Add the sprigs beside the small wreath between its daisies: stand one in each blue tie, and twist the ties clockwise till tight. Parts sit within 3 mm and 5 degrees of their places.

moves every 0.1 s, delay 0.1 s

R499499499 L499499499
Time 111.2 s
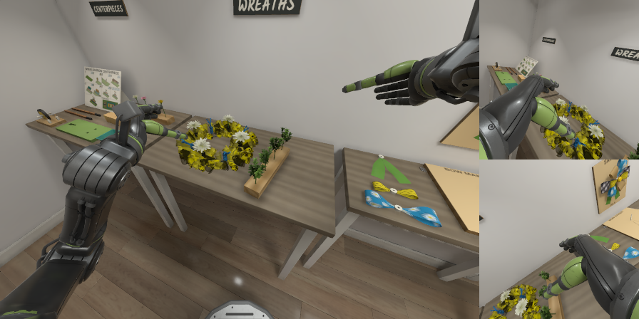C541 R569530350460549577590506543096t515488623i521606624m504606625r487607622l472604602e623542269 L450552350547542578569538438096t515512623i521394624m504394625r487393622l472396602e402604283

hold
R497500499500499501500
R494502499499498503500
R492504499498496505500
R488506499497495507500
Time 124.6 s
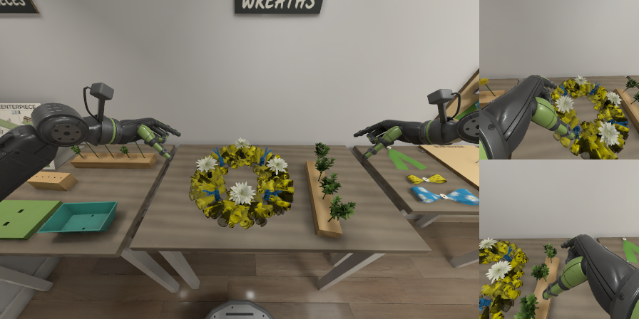C541 R594576357441579518529500596072t515488623i516606624m506544574r490540566l479539560e630568254 L449569348571570506509500400071t515512623i515395624m506457575r490460566l479461559e372565265

B512520488
B508513492
B504506497
hold
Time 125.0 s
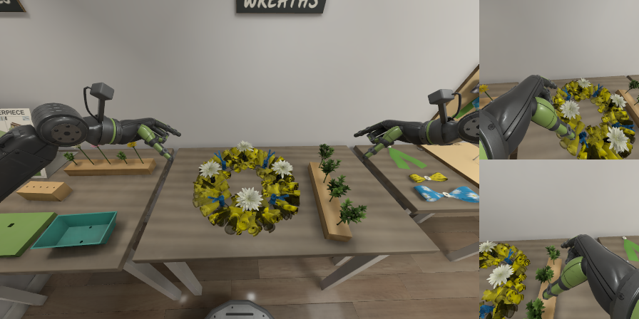C541 R595576357441579518529500596072t515488623i516606624m506544574r490540566l479539560e629568254 L449569348571570506509500400071t515512623i515395624m506457575r490460566l479461559e371565266

hold
hold
hold
hold
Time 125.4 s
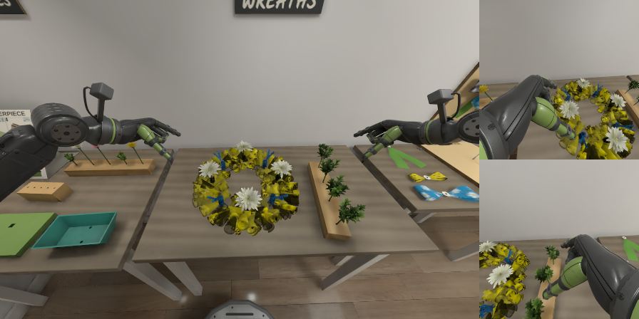C541 R594576357441579518529500596072t515488623i516606624m506544574r490540566l479539560e627568255 L448569349570571507509500400071t515512623i515395624m506457575r490460566l479461559e369565267

hold
hold
hold
hold
hold
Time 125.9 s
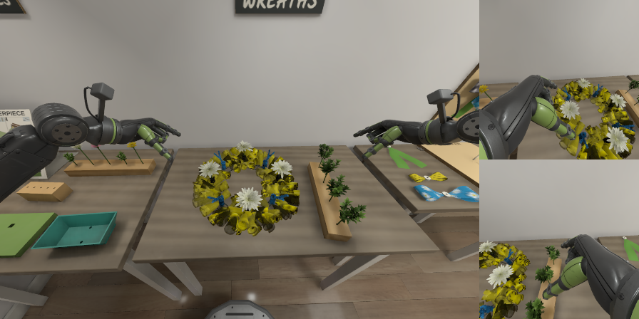C541 R594576357441579518529500596072t515488623i516606624m506544574r490540566l479539560e628568255 L449569349570571506509500400071t515512623i515395624m506457575r490460566l479461559e370565267

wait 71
R499500497t500501500i500499500
R498506485500499500500t500512501i500489501
R497513471500498500500
R496521463500495499500t500515501i500485501
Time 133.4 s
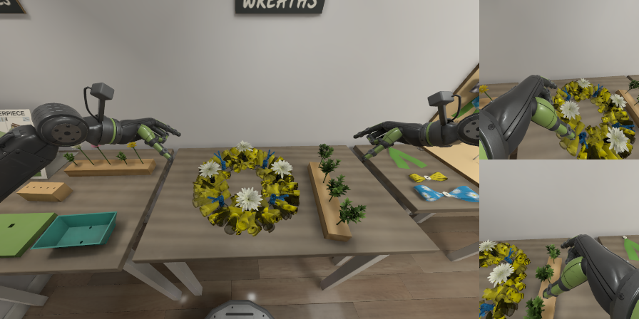C541 R594578354441579517528500596067t515491624i516602625m506544574r490540566l479539560e629566251 L449569349570571506509500400071t515512623i515395624m506457575r490460566l479461559e370565267

R496528462500494499500t500513500i500486500e501433460
R498533464500494499500t500513500i500486500e495448472
R501533465500494499500t500513500i500488500e495471477
R500534464500494499500t500512500i500488500
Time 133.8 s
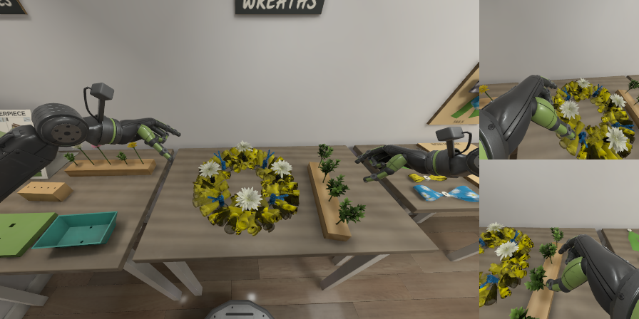C541 R593590339441580513521500598040t515509624i516583625m506544574r490540566l479539560e630541235 L448569349571571506509500400071t515512623i515395624m506457575r490460566l479461559e370565268

R499533464500494499500t500510500i500495500
R498535464499493499500t500502500i500496500
R496535466500493499500t500502500i499498500
R490534475500495499500i500497500
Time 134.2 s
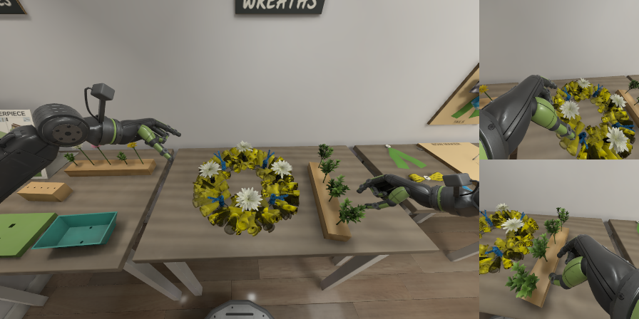C541 R592605323441580507511500599023t515520624i516574625m506544574r490540566l479539560e629538226 L449569349571571506509500400071t515512623i515395624m506457575r490460566l479461559e370565267

R485532485t501513497i501487497m500500498r500500498l500500498
R486523493t500505499i500495499m501500500r500500499l501500500
R490512498t501513497i501488497m500500498r500500497l500500498
R495505500t499494502i499507502m500500501r500500501l500500501
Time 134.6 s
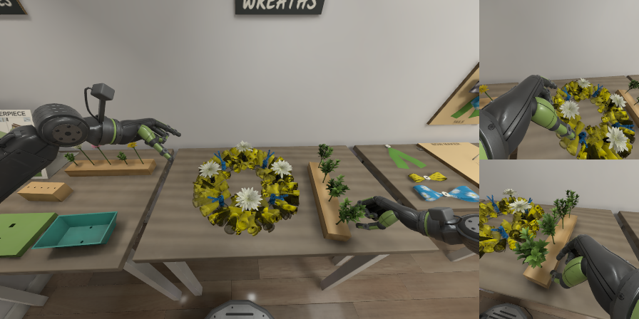C541 R587618315441581505507499600011t516528623i516565624m506543573r490540565l479539559e629542226 L448569349570571506509500400071t515512623i515395624m506457575r490460566l479461559e370565267

R498502499l500500501
Rt499492502m500500502
hold
hold
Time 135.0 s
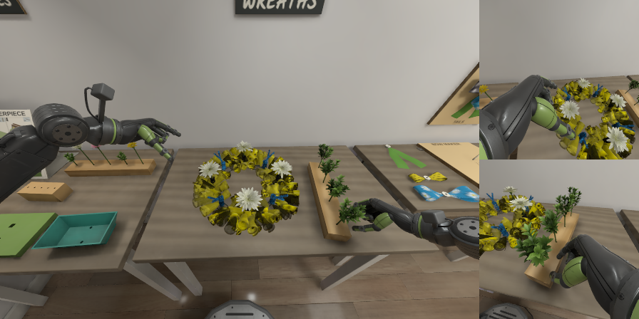C541 R586620315441581504507500600019t515523625i515571625m506543574r490540566l479539559e630542227 L449569349570571506509500400071t515512623i515395624m506457575r490460566l479461559e370565267

hold
R500499500
R501499500
hold
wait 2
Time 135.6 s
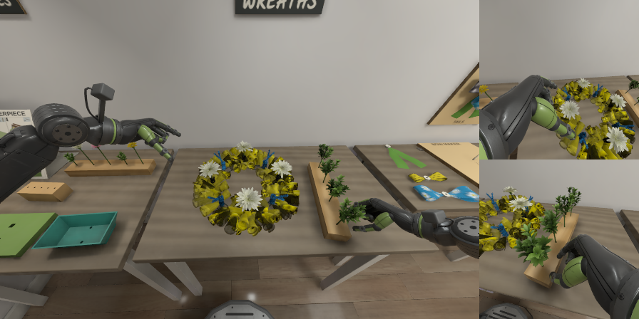C541 R586620315441581504507500600020t515522625i515572626m506543574r490540566l479539560e630542227 L449569349570571506509500400071t515512623i515395624m506457575r490460566l479461559e370565267

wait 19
R488499498502500500500t500504500i500497500
R477499497504500500500t500507500i500494500
R477499497505499500500
R483499498i500494500
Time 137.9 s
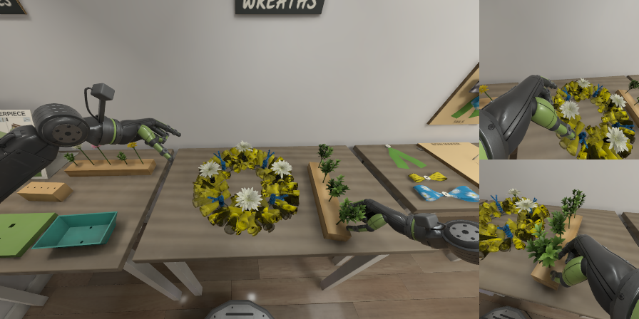C541 R580620315441581507507496600014t515527625i515568626m506543574r490540566l479539560e630542227 L448569349570571506509500400071t515512623i515395624m506457575r490460566l479461559e370565267

R491499499502500500500t500504499i500495499m500500499r500500499l500500499
R496499499t500500499i500499500m500501500r500501500l501500500
Rt500501500i500499500m500501500
Rt500499500i500501500m500500501l500500501
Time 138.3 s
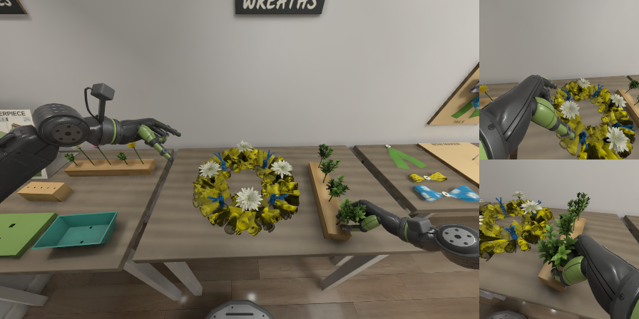C541 R577620315441580509506493600008t515530624i515564625m506544574r490540566l479539559e630542228 L449569349570571506509500400071t515512623i515395624m506457575r490460566l479461559e370565267

hold
hold
Rr500499500
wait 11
Rt503501501i501498500
Rt503503500i501496499
Ri501496499
Rt503505500i501496499
Ri501496499
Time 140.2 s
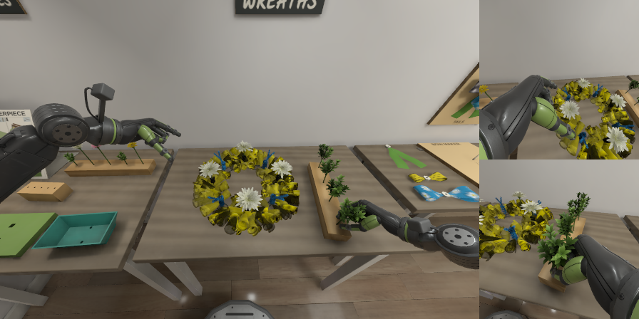C541 R577620315441580509506493600005t517532624i517561624m506544575r490540566l478539560e630542228 L449569349570571506509500400071t515512623i515395624m506457575r490460566l479461559e370565267

Rt502504500i501496499
Rt502506499i501496499
Rt502506499i501496499
Rt501506499
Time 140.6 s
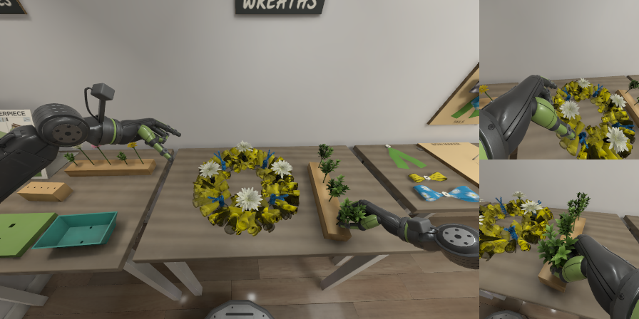C541 R577620315441580509506493600000t520537624i518556623m506544575r490540566l478539560e630542228 L449569349570571506509500400071t515512623i515395624m506457575r490460566l479461559e370565267

Rt501506498i501496499
Rt502508497
Rt501507497
hold
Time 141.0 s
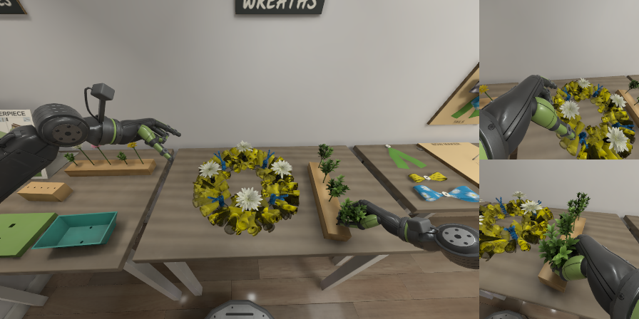C541 R577620315441580509506493600000t522542623i519556624m506544575r490540566l478539560e630542228 L449569349570571506509500400071t515512623i515395624m506457575r490460566l479461559e370565267

Rt500503499i500496498
hold
Rt500501500i500497499
Ri500499500
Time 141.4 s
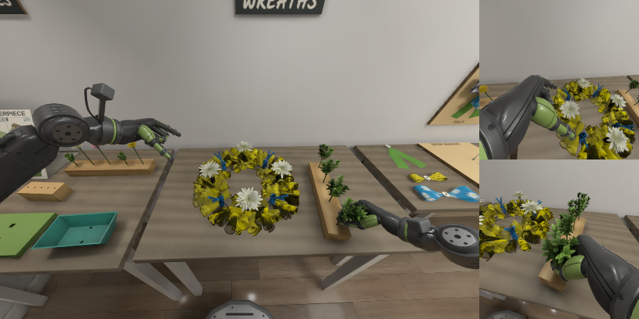C541 R577620315441580509506493600000t522544622i519555623m506544575r490540566l478539560e630542228 L449569349571571506509500400071t515512623i515395624m506457575r490460566l479461559e370565267

Rt500499500i500501501
R501499499t500498499i500503500
R502499499t500497500i500504500
Ri500503500
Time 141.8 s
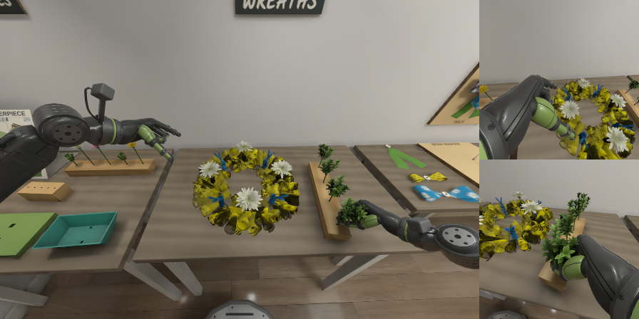C541 R577620315441580509506493600000t522542622i519556624m506544575r490540566l478539560e630542228 L449569349570571506509500400071t515512623i515395624m506457575r490460566l479461559e370565267

hold
Rt498494501i499500501
Rt496492501i498502501
Rt494492501i497503501
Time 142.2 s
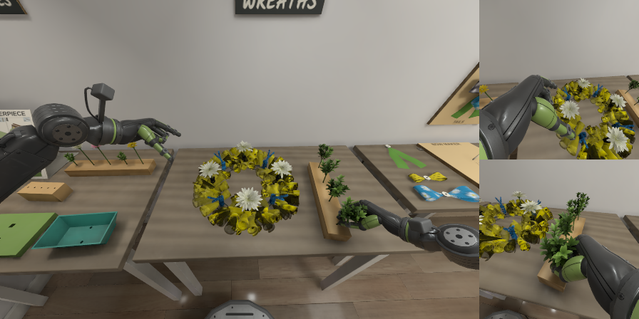C541 R578620315441580509506493600000t522539623i519559624m506544575r490540566l478539560e630542228 L449569349570571506509500400071t515512623i515395624m506457575r490460566l479461559e370565267

Rt495495501i498503501
Rt497497501
Ri499502500
Rt499499500
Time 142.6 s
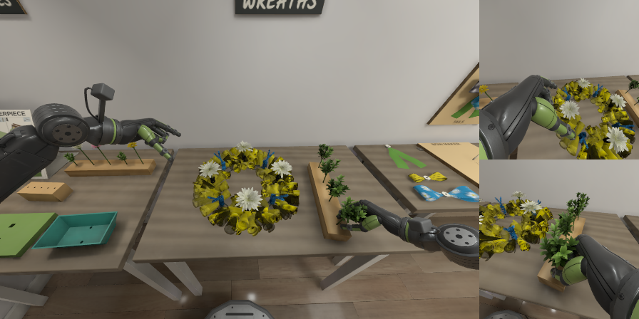C541 R578620315441580509506493600008t516531624i516563625m506544575r490540566l478539560e630542228 L449569349570571506509500400071t515512623i515395624m506457575r490460566l479461559e370565267

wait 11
Rt503501501i501498500
Rt503504500i501496499
Rt503504500i501496499
Rt503506499i501496499
Rt503506499i501496499
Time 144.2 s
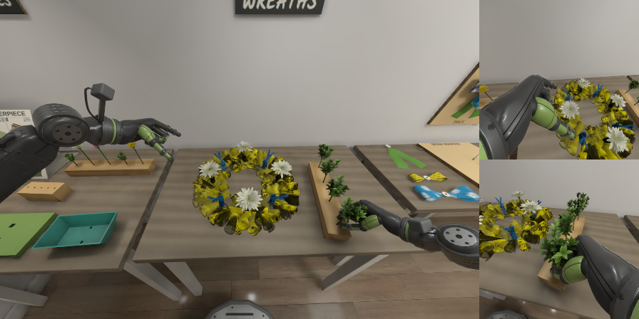C541 R578620315441580509506493600003t518534624i516560624m506544575r490540566l478539560e630542228 L449569349570571506509500400071t515512623i515395624m506457575r490460566l479461559e370565267

Rt502506499i501496499
Rt501505499i501496499
Rt501505499i501496499
Rt501506499
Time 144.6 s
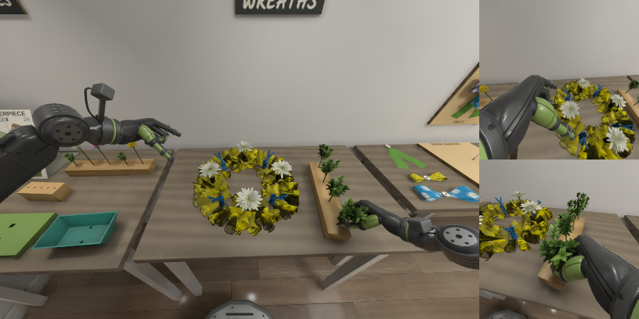C541 R578620315441580509506493600000t520540623i518556624m506544575r490540566l478539560e630542228 L449569349570571506509500400071t515512623i515395624m506457575r490460566l479461559e370565267

Rt501506498i501496499
hold
hold
hold
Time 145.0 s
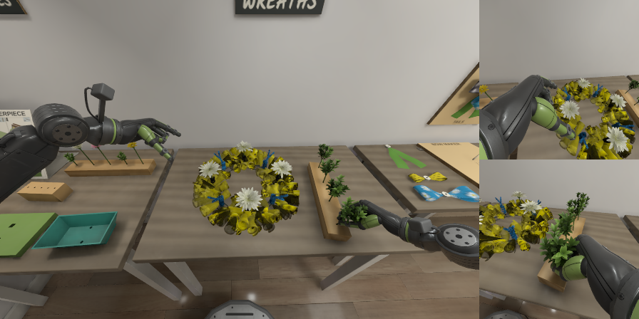C541 R578620315441580509506493600000t521542623i518556624m506544575r490540566l478539560e630542228 L449569349570571506509500400071t515512623i515395624m506457575r490460566l479461559e370565267

hold
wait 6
R500493499
R500486499
R500477499
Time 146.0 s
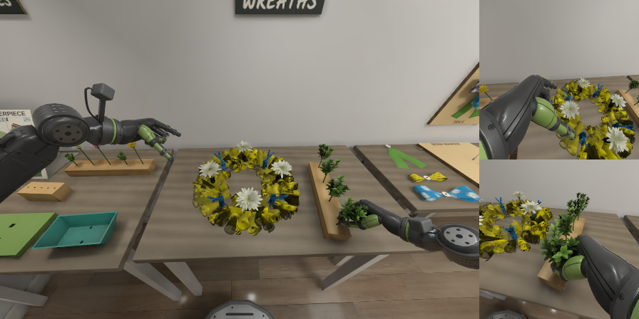C541 R578619315441580509506493600000t521542623i519556624m506544575r490540566l478539560e630542227 L449569349570571506509500400071t515512623i515395624m506457575r490460566l479461559e370565267

R499470498
R499471498
R499476499
R499486499
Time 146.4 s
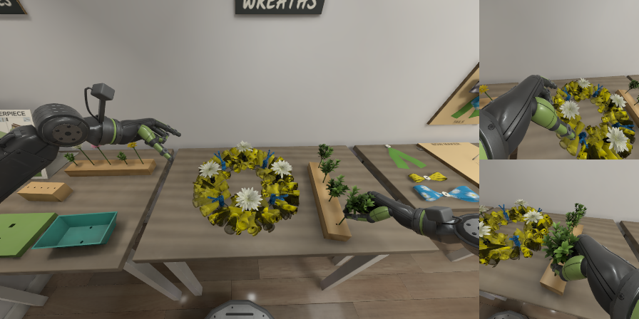C541 R578608314441581509506493600000t521542623i519556624m506544575r490540566l478539560e628534224 L449569349570571506509500400071t515512623i515395624m506457575r490460566l479461559e370565267

R500494499
R500498500
hold
hold
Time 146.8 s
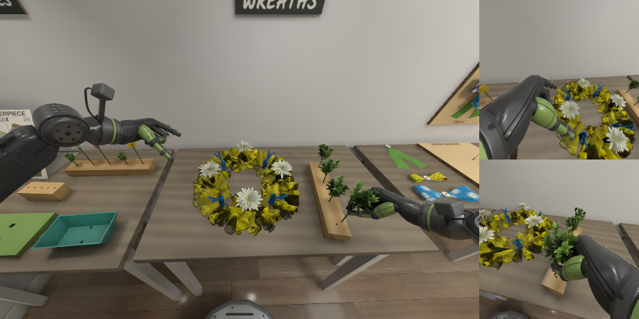C541 R578604314441580509506493600000t521542623i519556624m506544575r490540566l478539560e627532223 L449569349570571506509500400071t515512623i515395624m506457575r490460566l479461559e370565267

hold
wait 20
Re501506497
Re502510494
Re502510494
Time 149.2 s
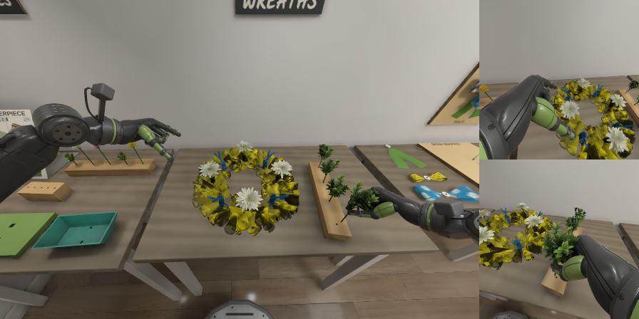C541 R578604314441580509507493600000t521542623i519556624m506544575r490540566l478539560e627533222 L449569349570571506509500400071t515512623i515395624m506457575r490460566l479461559e370565267

Re502510494
Re501511496
Re501512496
R497494501e501509497
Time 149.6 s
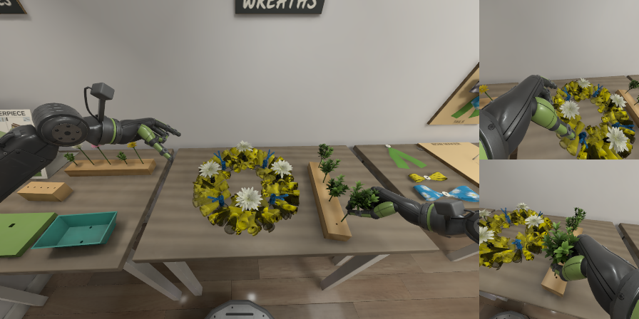C541 R578604314441580509506493600000t521542623i519556624m506544575r490540566l478539560e628538220 L449569349570571506509500400071t515512623i515395624m506457575r490460566l479461559e370565267

R491480505e501501499
R483472510500501499500e501498507
R474476516500503499500e504501518
R466482521500504500500e507512530
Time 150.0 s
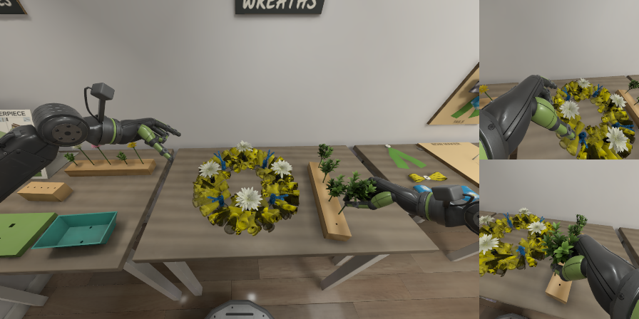C541 R573596318443581510508493599000t521542623i519556624m506544575r490540566l478539560e628539220 L448569349570571506509500400071t515512623i515395624m506457575r490460566l479461559e370565267

R462486526501504500500
R460490528501505499500
R460493530501506499500
R459495530501506499500
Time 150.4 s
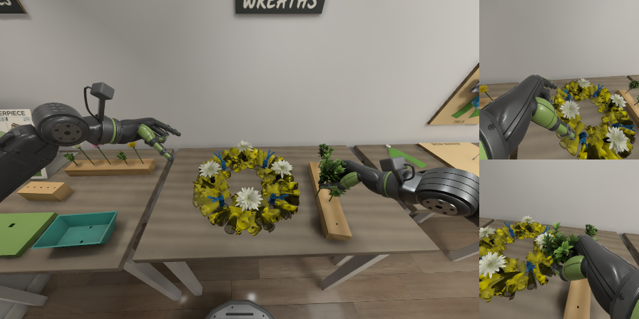C541 R556591329444582514514492599000t521542623i519556624m506544575r490540566l478539560e631551238 L449569349570571506509500400071t515512623i515395624m506457575r490460566l479461559e370565267

R458497529501506499500
R457498528501505499500
R457499528501505499500e466530561
R458499527501505499500
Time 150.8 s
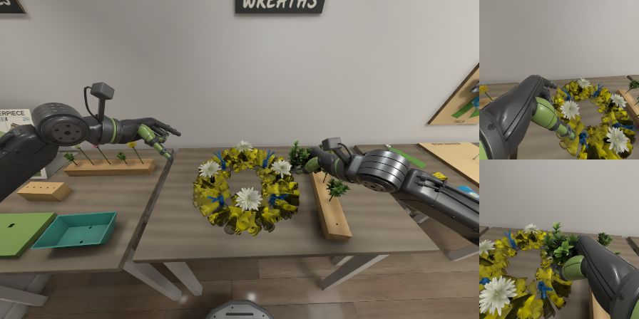C541 R538590343447582520522491597000t521542623i519556624m506544575r490540566l478539560e623573266 L449569349570571506509500400071t515512623i515395624m506457575r490460566l479461559e370565267

R458499527501505498500
R457499528501505498500
R457499528501505499500
R458499528501505499500
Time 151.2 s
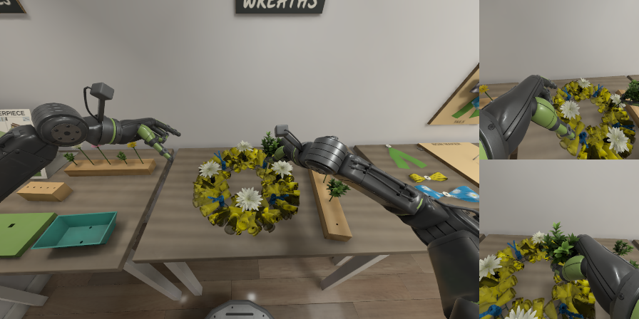C541 R519590356450583524529489595000t521542623i519556624m506544575r490540566l478539560e604581289 L449569348570571506509500400071t515512623i515395624m506457575r490460566l479461559e370565267

R459499528502505499500e455499531
R459498528502504499500
R460499528501505499500
R459500528501505499500
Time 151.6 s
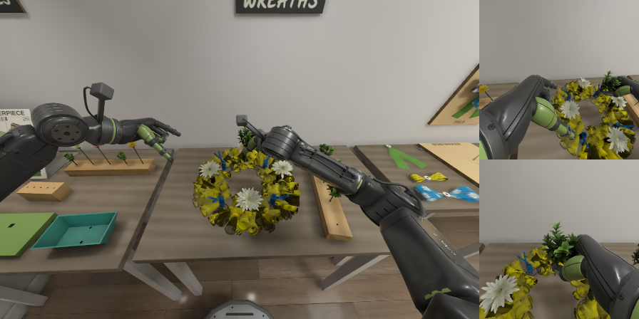C541 R501590369454584529535488593000t521542623i519556624m506544575r490540566l478539560e584581303 L449569348571571506509500400071t515512623i515395624m506457575r490460566l479461559e370565267

R459502528501505500500e452491517
R461505527501505500500e456487513
R469514522e463495507
R479521516501502500500e473503502
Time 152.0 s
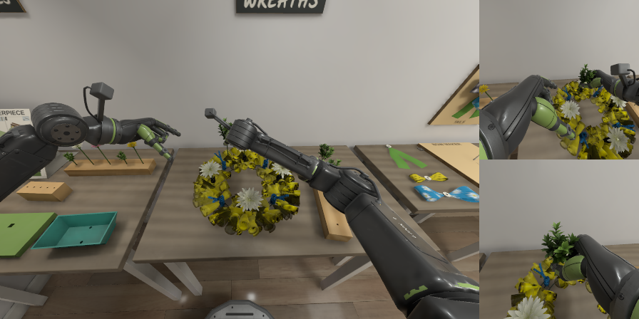C541 R483593381457584533542486590000t521542623i519556624m506544575r490540566l478539560e563578311 L449569348571571506509500400071t515512623i515395624m506457575r490460566l479461559e371565267

R490522508
R498515502
R502507499
R502502499
